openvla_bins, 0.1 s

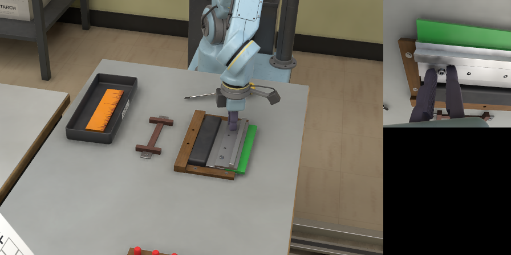R 99 -8 1539, -3 82 57, 11 57 -82, 14. Camera 903, 3 -82 -57

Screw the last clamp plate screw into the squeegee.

129 128 128 129 92 103 51
